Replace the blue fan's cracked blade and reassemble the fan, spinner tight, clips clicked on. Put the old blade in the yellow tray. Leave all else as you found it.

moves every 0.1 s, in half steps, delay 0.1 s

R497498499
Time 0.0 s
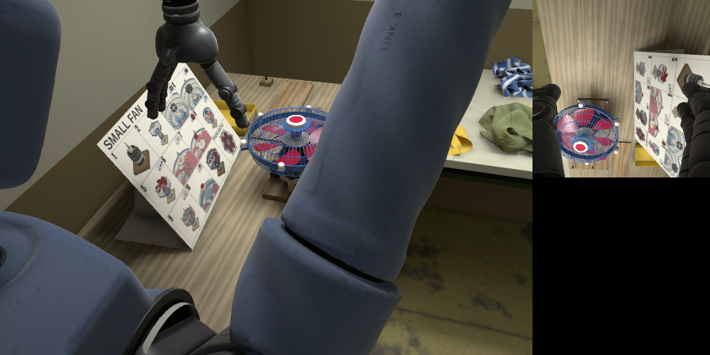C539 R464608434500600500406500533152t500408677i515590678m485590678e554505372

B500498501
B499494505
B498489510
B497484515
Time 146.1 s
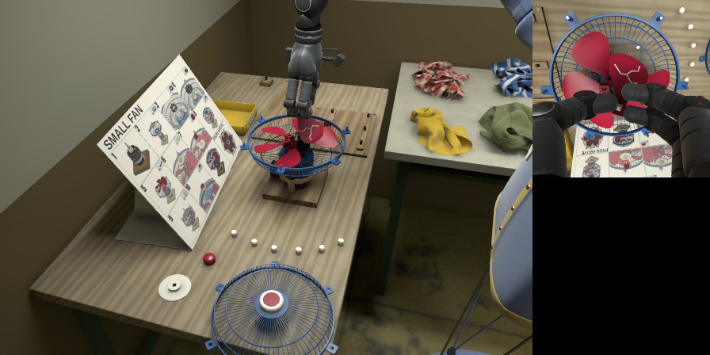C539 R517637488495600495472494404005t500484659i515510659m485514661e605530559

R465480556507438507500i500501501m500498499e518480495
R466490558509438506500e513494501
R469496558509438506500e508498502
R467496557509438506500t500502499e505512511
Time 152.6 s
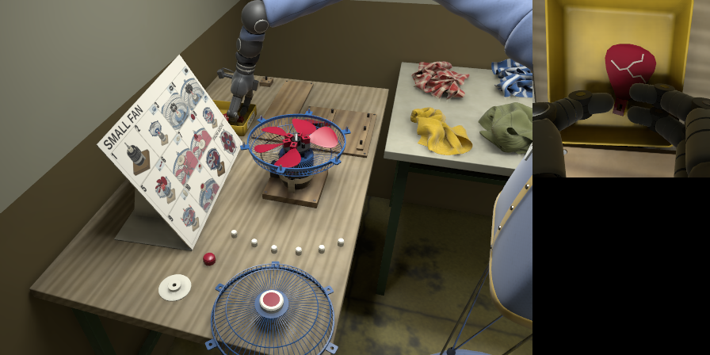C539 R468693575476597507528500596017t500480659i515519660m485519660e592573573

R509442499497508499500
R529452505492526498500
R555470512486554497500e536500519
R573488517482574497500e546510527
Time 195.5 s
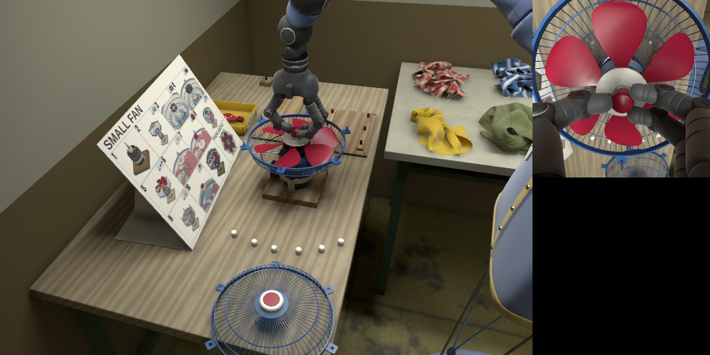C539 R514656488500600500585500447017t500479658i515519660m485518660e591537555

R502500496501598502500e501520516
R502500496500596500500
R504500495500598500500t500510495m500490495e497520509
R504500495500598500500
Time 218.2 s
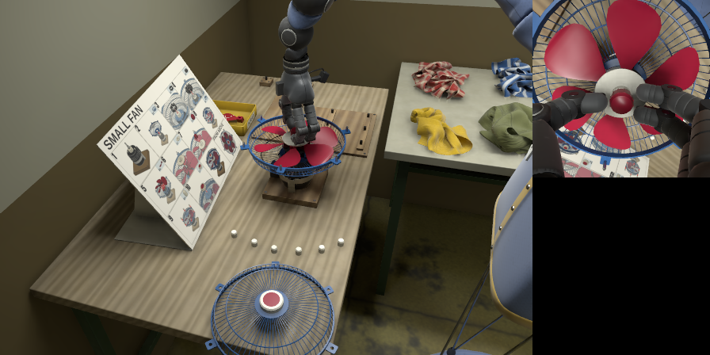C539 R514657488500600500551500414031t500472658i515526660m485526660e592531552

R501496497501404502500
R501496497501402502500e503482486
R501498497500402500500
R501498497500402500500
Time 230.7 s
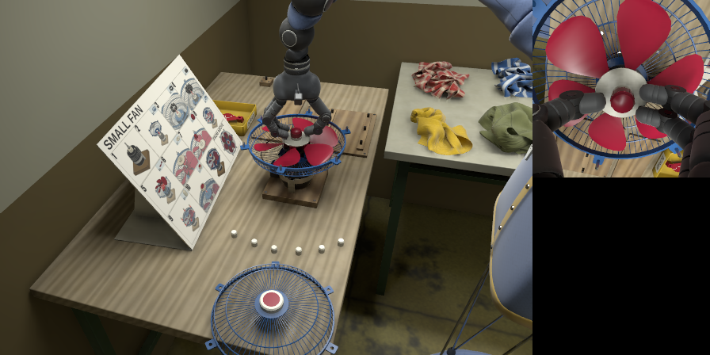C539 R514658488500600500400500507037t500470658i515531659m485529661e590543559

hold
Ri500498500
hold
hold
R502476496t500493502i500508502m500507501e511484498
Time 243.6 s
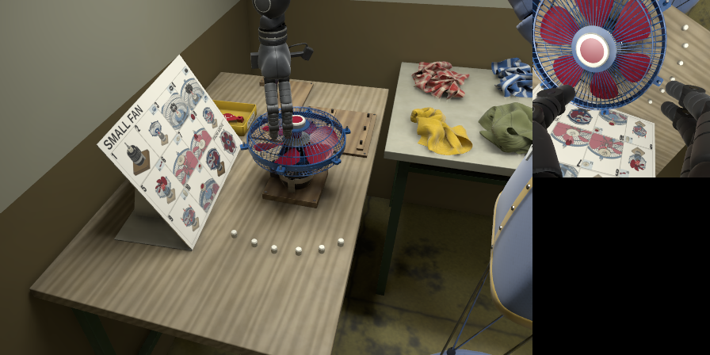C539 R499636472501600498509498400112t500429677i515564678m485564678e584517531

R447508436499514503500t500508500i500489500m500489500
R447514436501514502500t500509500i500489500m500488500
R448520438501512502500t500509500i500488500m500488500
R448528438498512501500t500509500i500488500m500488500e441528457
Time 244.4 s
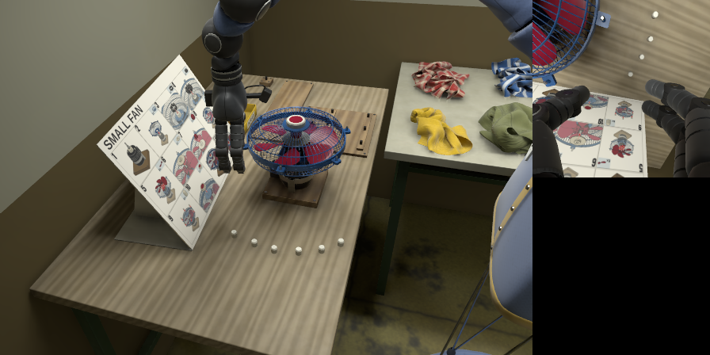C539 R477647448500600498490498401064t500450677i515537678m485536678e559528512

R482574476t500512500i500487500m500487500e459550488
R490580485499502503500t500512500i500493500m500494500e463550495
R494582490t500513500i500494500m500494500e467552500
R498582494t500513500i500496500e467554504
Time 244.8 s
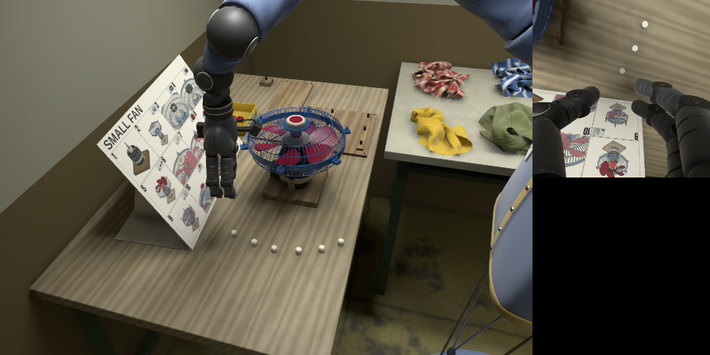C539 R472664443500600498486498401038t500464677i515524678m485524678e551538510

R498582494t500506499i500498499m500498499e469556503
R498576494500502500500t500509497i500491497m500491497e471554502
R500566496t500504500i500499500m500499500e474550500
R500552496t500509497i500494498m500494498e482538502
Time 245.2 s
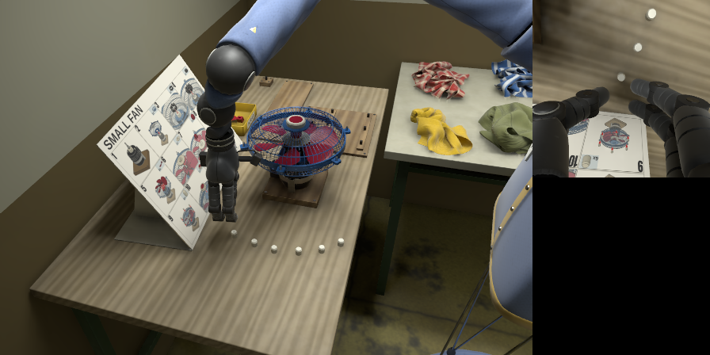C539 R472681442500600497486497401020t500476675i515518677m485518677e545548510

R502538496t500519493i500486495m500486495
R502520496t500501500i500499500m500500501
Rt500494503i500507502m500507502
hold
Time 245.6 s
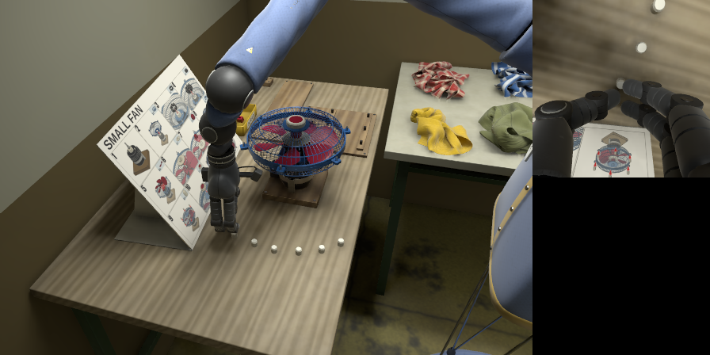C539 R472688442500600497486497401004t500486673i515512675m485512676e543552510

Rt500495502i500506502
hold
R499506498
R500522500501500502500
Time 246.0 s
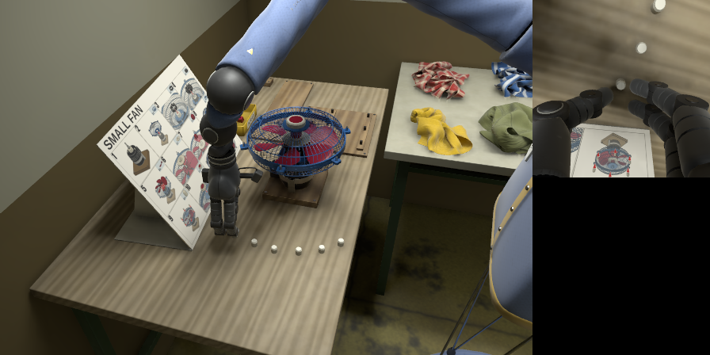C539 R472689442500600497486497401020t500478676i515520678m485521678e543552510

R500530500
R501528497
R501520497
hold
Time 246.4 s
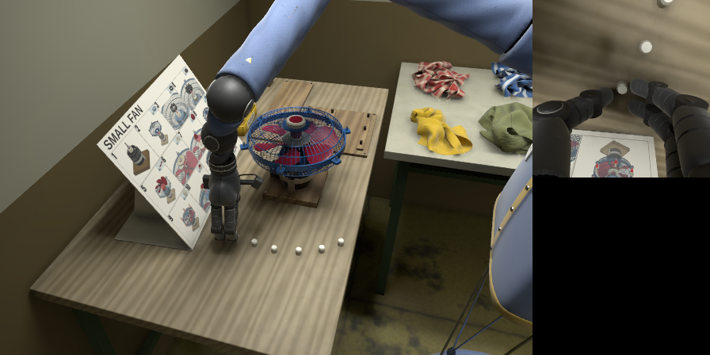C539 R471695442500600498486498401020t500478676i515520678m485521678e542556510

hold
Rt500503501i500496500m500497501
Ri500495500m500496501
Rt500504501i500495500m500495500
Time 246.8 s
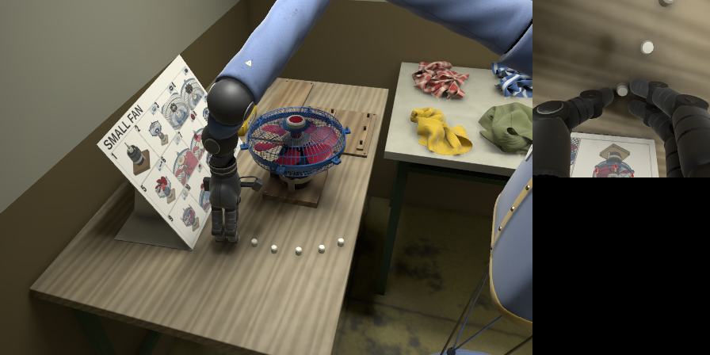C539 R471695443499600498485498401018t500479676i515519678m485520678e542556510

Rt500505500i500496500m500494500
R501504494t500503499i500498499m500498499
Rt500506498i500496499m500496499
Rt500508497i500494498m500494498
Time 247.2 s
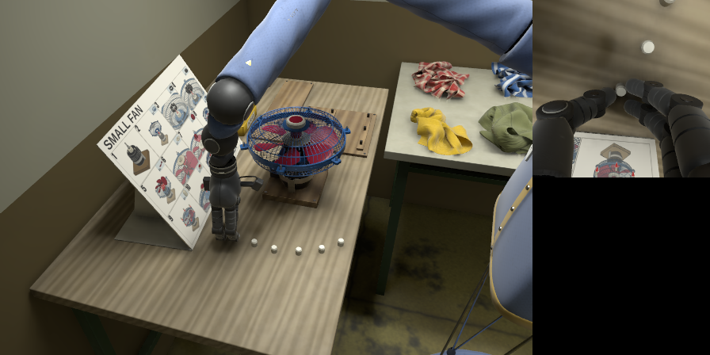C539 R471695443499600498485498401010t500482677i515515678m485515678e541556510

Rt500508497i500494498m500494498
Ri500494498
Rt500505498
R502498496i500493498
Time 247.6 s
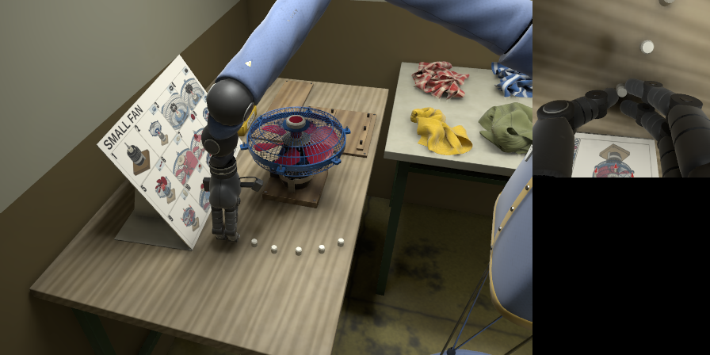C539 R471695442499600498486498401004t500485675i515514678m485509676e541556510

R502484496
R501462497t500505499e510478501
R502428499e519456500
R503402501e527444502
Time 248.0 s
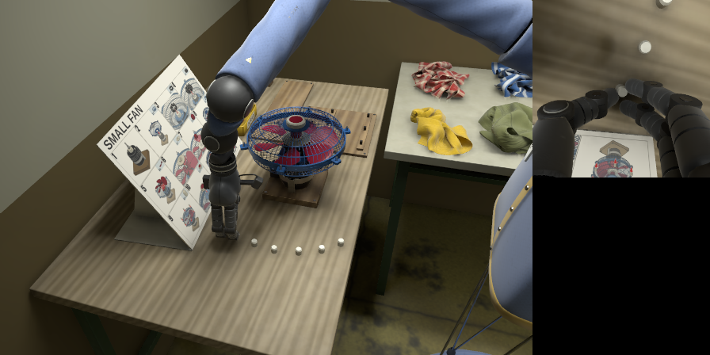C539 R471690442499600498486498401003t500486675i515514678m485509676e544551510

R502382503i500491497m500499500e534436502
R503376512e540434503
R504382536499500498500e548438519
R507396562497500499500e554446536
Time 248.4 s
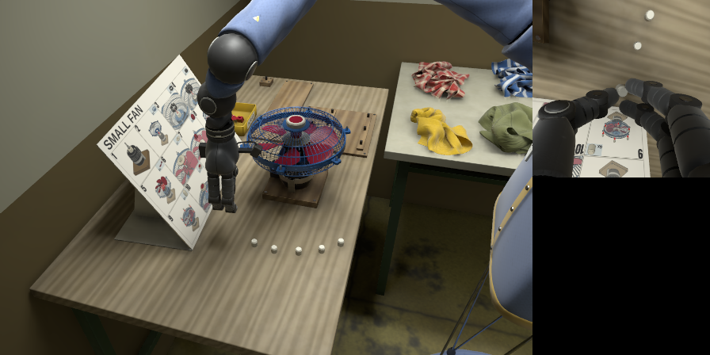C539 R472666445499600498486497401003t500486676i515514678m485508676e554536513

R510412586497500499500t500504499i500493497e559458550
R513424598497500499500t500503499m500501500e561466554
R515448605497500499500i500494498m500501501e557480559
R515468605497500499500t500502499m500502501e550492559
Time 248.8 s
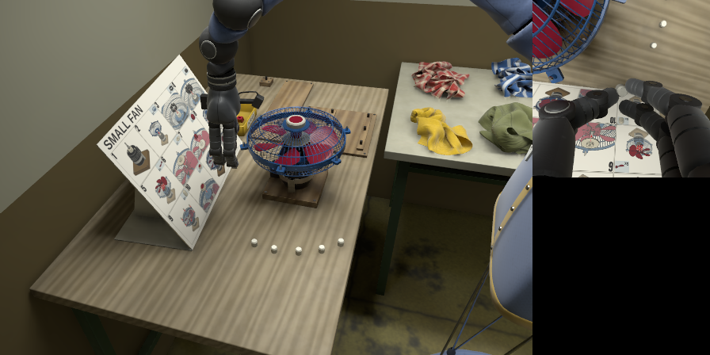C539 R474648463498600495486494401003t500485676i515514678m485508676e567528525

R512496585e533506548
R508510557499500498500t500501500i500495498e515512531
R505510526m500501501
Ri500494497m500501500
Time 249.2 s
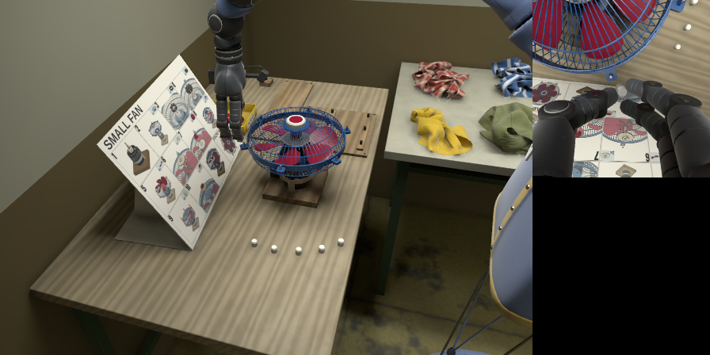C539 R476648480499600493486492401005t500484676i515514678m485510677e573529533

Ri500495498
Ri500496499m500501500
R502498499
R507502500499500498500
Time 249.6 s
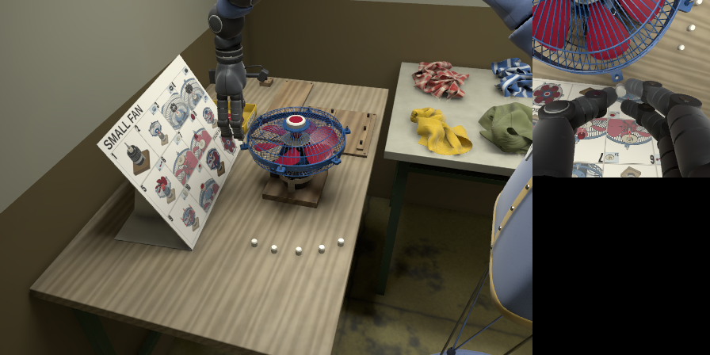C539 R477648480499600493486493401006t500484677i515514678m485510677e573529533

R513506501496500498500
R513510501495500496500t500502499
R510512501i500497498m500501500
R504510500i500497499
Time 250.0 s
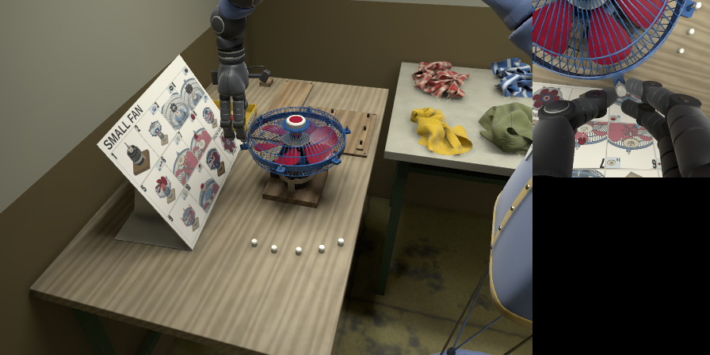C539 R479650481501600490486491401006t500484677i515514678m485511677e573531535

R502508496
R502506496t500504498i500494498m500498499
R501508497t500507497i500492497m500496499
R502508499
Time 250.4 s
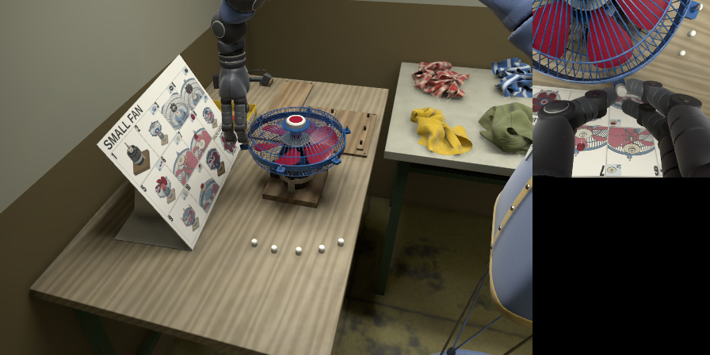C539 R479652481501600490486491401005t500484676i515514678m485511677e573532536

R501508497i500492497
R501504497i500491497
Rt500505499i500492497
Rt500504499i500493497
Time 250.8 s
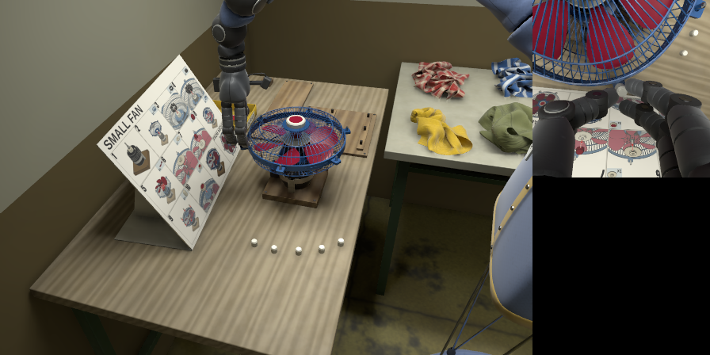C539 R479654481501600490486491401003t500485676i515514678m485508676e572533536

Rm500501500
Rt500503499i500495498
Rt500501499i500498499
Rt500499500i500501500
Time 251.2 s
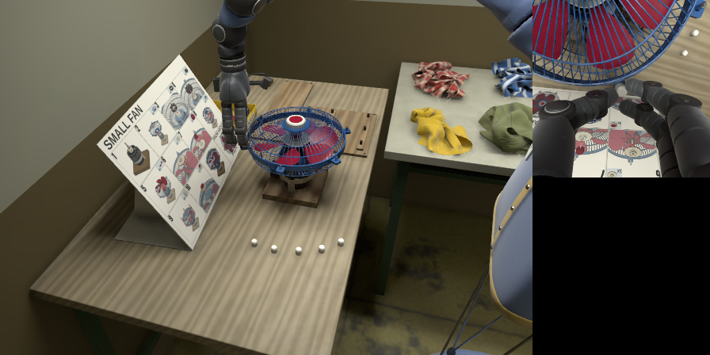C539 R479654481501600490486491401004t500485676i515514678m485508676e572533536

Rt500498500i500502500m500502500
Rt500497500i500503500m500503500
Rt500496500i500504500m500505500
Rm500505500
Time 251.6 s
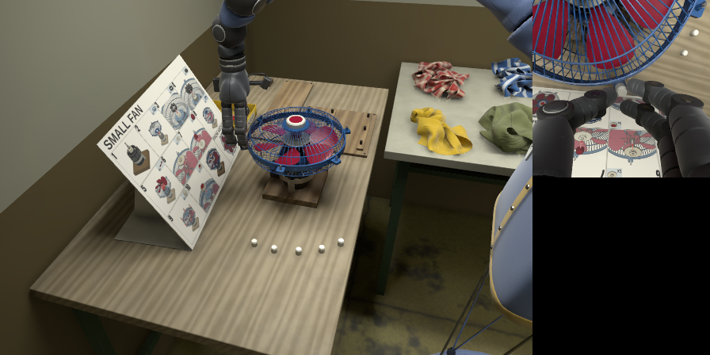C539 R479654481501600490486491401009t500482676i515517678m485510676e572533536

Rm500506501
R502494496m500506501
R502478492m500505501
R505464485504500500500t500499500m500503501
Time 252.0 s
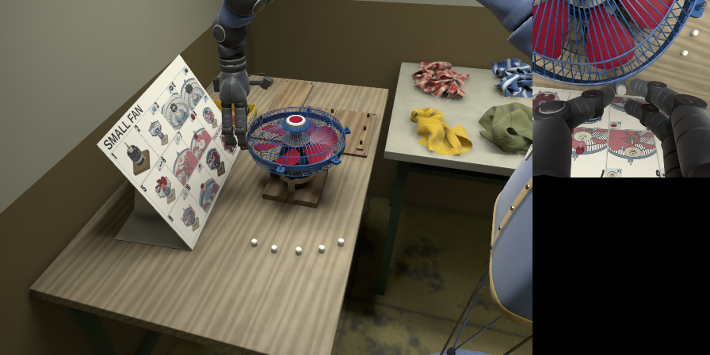C539 R479653481501600490486491401016t500480676i515520679m485517677e573532536

R506472472513500501500
R508492461518500503500m500501501e479474449
R505510471514500503500e481488463
R502518489
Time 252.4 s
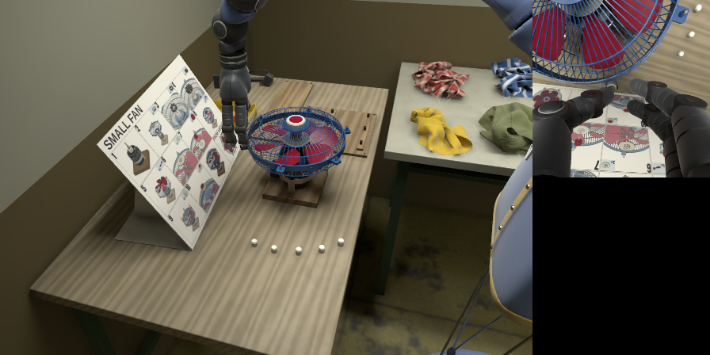C539 R480649476500600499486499401018t500479676i515520679m485519678e571527528

R503522501
R503524501
R501524497t500498502
Rt500496503
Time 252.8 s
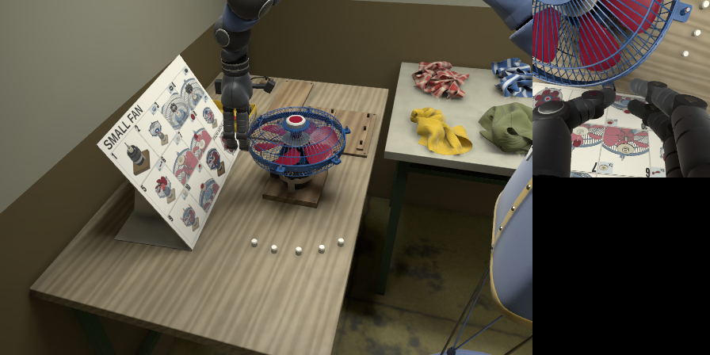C539 R480651476499600501485501401015t500482674i515520679m485520678e570527527

Rt500495504
R501522494t500495504
R501520494t500494505
R501504494
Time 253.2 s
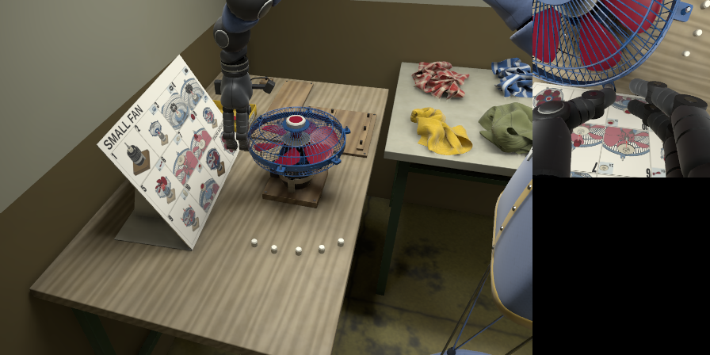C539 R480651476499600502485502401015t500482675i515520679m485520678e569527527

R503484493t500493505
R515460479496504500500
R531440456497508502500t500498500e522470498
R552448426498514501500t500502498e516472492
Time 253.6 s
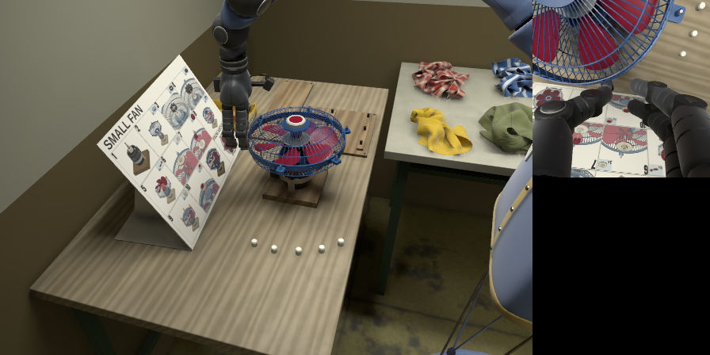C539 R481646473500600500483500401022t500475680i515520679m485520678e573524527

R565472401498518501500t500503497e503488491
R569502394497520499500t500503498e490506492
R568522395496520498500e479514490
R566536398496520498500
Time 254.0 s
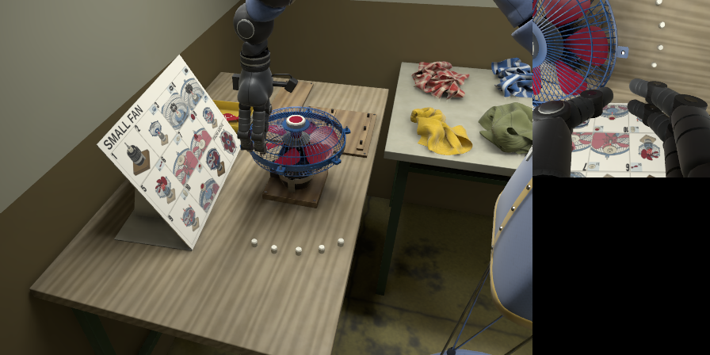C539 R495642453498600500471499404018t500479677i515520679m485520678e572522524

R566548398497520499500
R563560405497518499500e454536480
R556576414497516499500e447544477
R540594436497512499500e442558480
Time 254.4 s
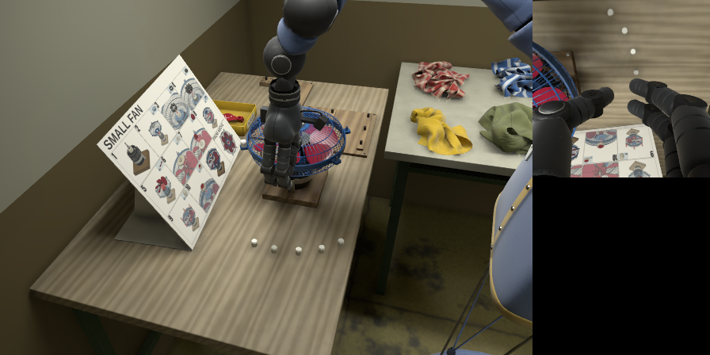C539 R508654433498600499458498409018t500479677i515520679m485520678e563528519

R528612458497508499500e440572484
R515618479e444580494
R510612489e450582499
R506590494e461566499
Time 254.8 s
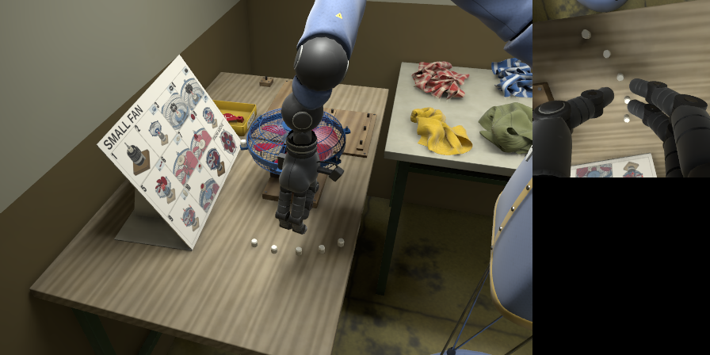C539 R513677426499600498453498412018t500479677i515520679m485520678e550544515

R502560496e476544499
R502528496
R502508496
hold
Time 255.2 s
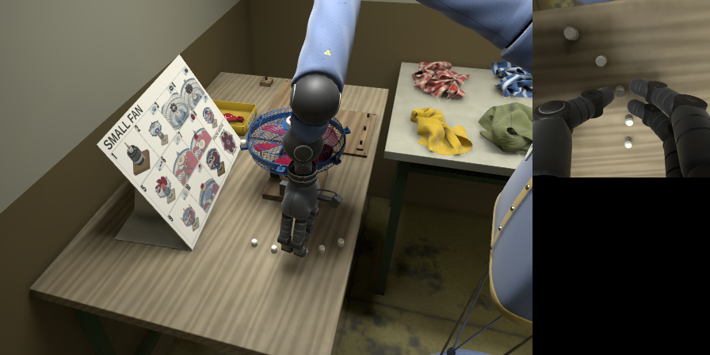C539 R513689425499600498453497412018t500479677i515520679m485520678e547549515

hold
R502514499500502500500
R503528501
R503532501
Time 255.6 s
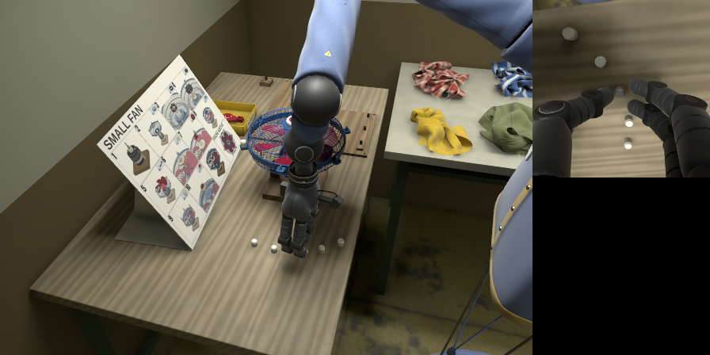C539 R513691425498600498452497412018t500479677i515520679m485520678e546552515

R502524499
R501514497
hold
hold
